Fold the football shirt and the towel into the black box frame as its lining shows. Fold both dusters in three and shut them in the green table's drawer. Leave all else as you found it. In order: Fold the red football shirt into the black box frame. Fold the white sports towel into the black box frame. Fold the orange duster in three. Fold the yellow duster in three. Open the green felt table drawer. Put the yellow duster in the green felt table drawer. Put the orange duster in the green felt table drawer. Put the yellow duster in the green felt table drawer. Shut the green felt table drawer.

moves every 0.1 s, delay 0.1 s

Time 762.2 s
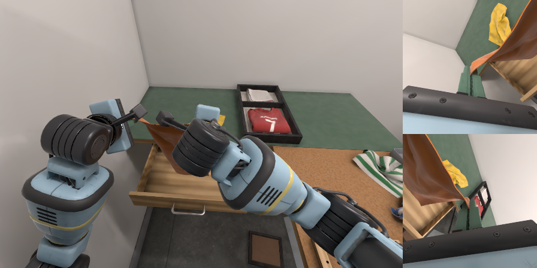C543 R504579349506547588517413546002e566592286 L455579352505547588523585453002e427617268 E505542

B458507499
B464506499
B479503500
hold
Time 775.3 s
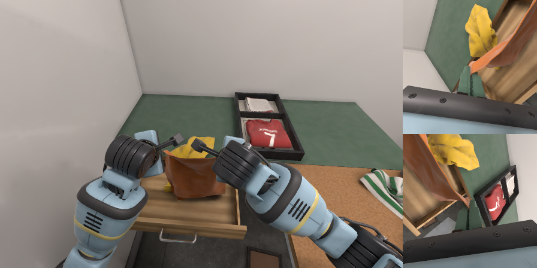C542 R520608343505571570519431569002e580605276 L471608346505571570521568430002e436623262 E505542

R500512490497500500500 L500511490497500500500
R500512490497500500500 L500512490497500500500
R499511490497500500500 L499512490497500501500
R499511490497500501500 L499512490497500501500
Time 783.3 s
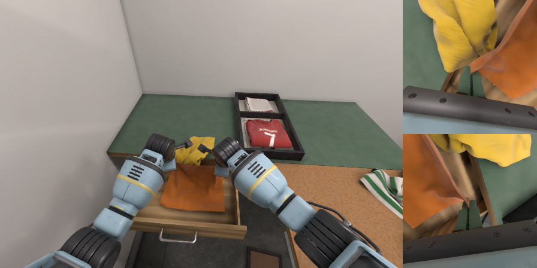C542 R522654370503590543520457588002e564600282 L472654373503590543520542411002e443613278 E505542

L500502501501500500500
hold
hold
hold
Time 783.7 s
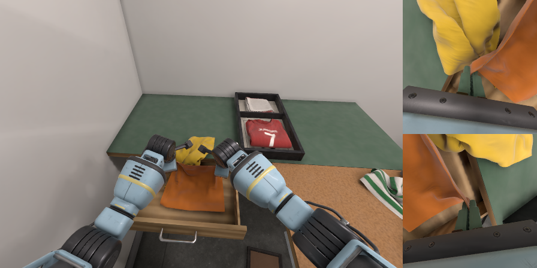C542 R522654370503590544520457588002e564600282 L472655374503590544520542412002e443613278 E505542

hold
R500495492 L500494492
R499489485 L499488485
R499486482 L499487482
R499486482 L499487481
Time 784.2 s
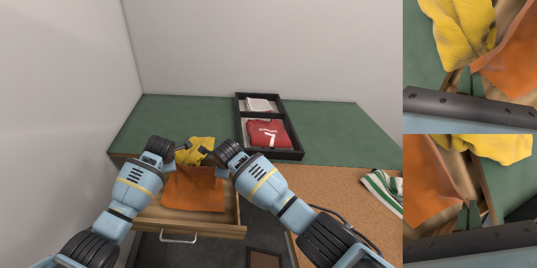C542 R522651366503590544520456588002e568603280 L472651370503590544520543412002e442616274 E505542

R499487482e513504495 L499487482
R499487482 L499487482
R499487482 L499487482
R498487482 L499487482
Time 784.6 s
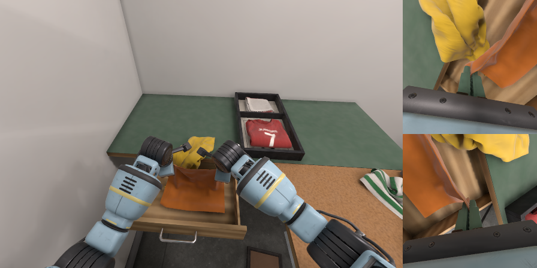C542 R522646358503590544520456588002e573605277 L472645362503590544520543412002e440619269 E505542

R499486483501500500500 L499487482501500500500
R499486483503500500500 L499486483503500500500
R499486483503500499500 L499486483503500500500
R499485483503500499500 L499485483503500500500e499506487
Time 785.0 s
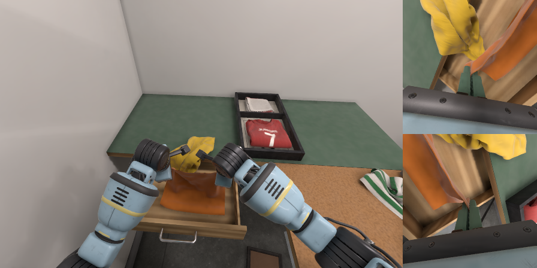C542 R521639350503589546520454586002e576607274 L471639354503588547520545413002e438622264 E505542

R499485483503500500500 L499485484503500500500
R499485484504500500500 L499486483503500500500
R499485484504500499500 L499486483504500499500
R499486484503500499500 L499486484504500499500
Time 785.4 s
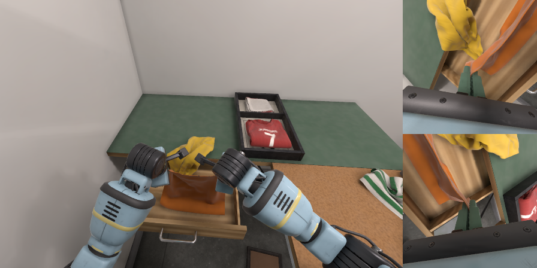C542 R521633343503586551520449584002e579609272 L471633346503586551520549415002e437624259 E505542

R499488486503500500500 L500488486503500500500
R499491489502500500500 L500491489502500500500
R500493490502500500500 L500493490502500500500
R500492490502500500500 L500493490502500500500
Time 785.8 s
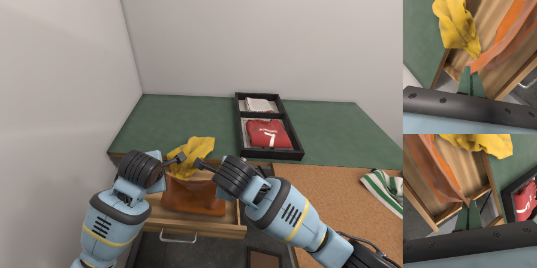C542 R520628337504584554520446582002e581610270 L471628341504584555520553418002e436625255 E505542

R500492489502500499500 L500492489502500500500
R499493490502500499500 L499493489502500500500
R499498490 L499498490
R499503491 L499503491
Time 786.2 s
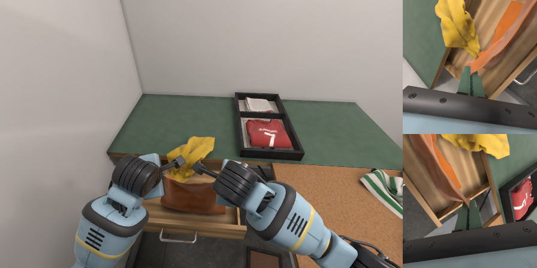C542 R520625333504582557519443580002e582611269 L470625336504582557520555419002e435626252 E505542

R499506491 L500506491
R499506491 L500506491
R500505490 L499505491
R500506492 L499506492
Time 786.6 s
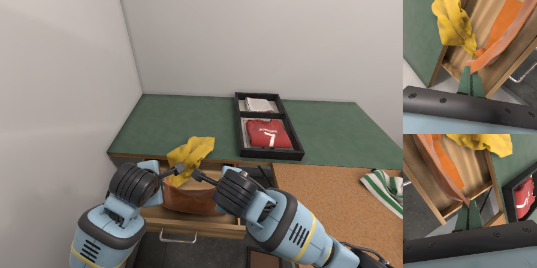C542 R520627328504582557519444580002e582612266 L470627332504582557520555419002e433628248 E505542

R500506500499500500500 L500506500499500500500
R500505508498500501500 L500505508498500500500
R500504512498500501500 L501505512498500500500
R501505512498500500500 L501505512498500500500
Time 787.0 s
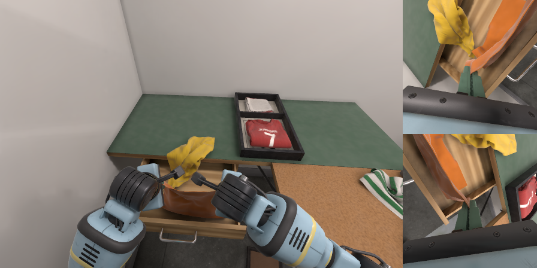C542 R520630329504583555520445581002e582612267 L470630333504583555520554418002e434627249 E505542

R501505511497500500500 L501505511497500500500
R500505511 L500504511497500500500
R500505511498500500500 L500505511498500501500
R501505511497500500500 L501505512498500500500
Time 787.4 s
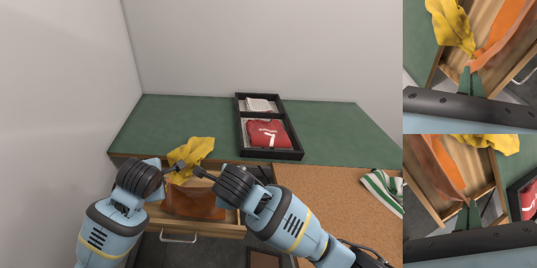C542 R520632334504585552520448583002e581611269 L470632338504585552520550416002e435626254 E505542

R501505512497500501500 L501505512497500500500
R501505512498500501500 L500505511497500500500
R501505511498500500500 L501505511498500500500
R500505511498500500500 L501505511498500500500e507497509
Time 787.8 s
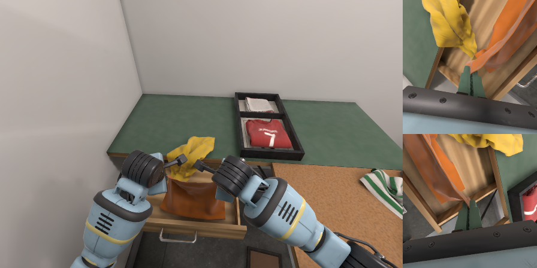C542 R521634339503587549520452585002e579610271 L471634343504587548520547414002e436624258 E505542

R501506511497500500500 L501506511498500500500
R501507510497500500500 L501507510497500501500
R500508510498500500500 L500507510
R500508510498500501500 L500508510498500500500
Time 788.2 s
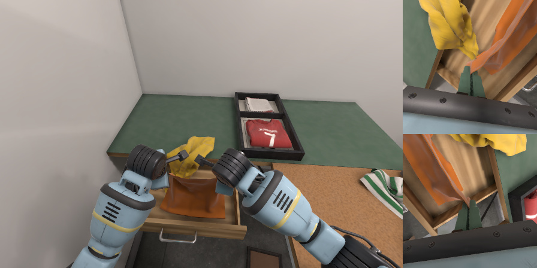C542 R521636343503589545520455587002e578609273 L471636347503589545520544412002e438623261 E505542

R501508510497500501500 L500508510497500500500
R501507510497500500500 L501506511497500500500
R501507510498500500500 L501507510497500500500
R500508510498500500500 L500508510498500500500
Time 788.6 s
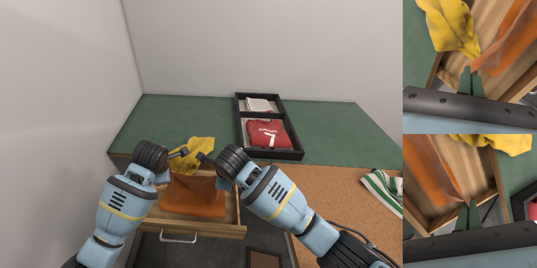C542 R521640348503591541520459589002e575607275 L471640352503591541520540410002e440621266 E505542

R500508510497500500500 L500508510498500500500
R501507510497500500500 L501507510498500500500
R501507510498500501500 L501507510497500500500
R501508510498500501500 L500508510497500500500
